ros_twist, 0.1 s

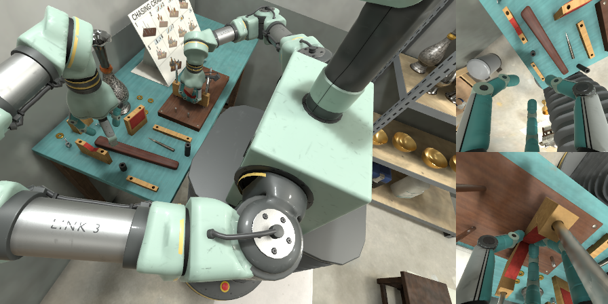R 404 -306 856, 2 0 -100, -5 100 0, 12, tips 0 -22 146, 7 7 143, -6 7 143. L 444 84 1041, 0 0 -100, 0 -100 0, 50, tips 0 33 147, 29 -16 147, -28 -16 147. Base. Camera 110 313 1522, 7 -56 -83, -91 -38 18

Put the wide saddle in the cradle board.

right_twist: {linear: {x: 0.000, y: 0.009, z: -0.043}, angular: {x: 0.00, y: 0.00, z: 0.00}}
right_gripper: {position: 0.000}
right_thumb: {thumb_x: 0.000, thumb_y: 0.000, thumb_z: 0.000}
right_index: {index_x: 0.000, index_y: 0.000, index_z: 0.000}
right_middle: {middle_x: 0.000, middle_y: 0.000, middle_z: 0.000}
left_twist: {linear: {x: 0.000, y: 0.000, z: 0.000}, angular: {x: 0.00, y: 0.00, z: 0.00}}
left_gripper: {position: 0.050}
left_thumb: {thumb_x: 0.000, thumb_y: 0.000, thumb_z: 0.000}
left_index: {index_x: 0.000, index_y: 0.000, index_z: 0.000}
left_middle: {middle_x: 0.000, middle_y: 0.000, middle_z: 0.000}
cmd_vel: {linear: {x: 0.000, y: 0.000}, angular: {z: 0.00}}
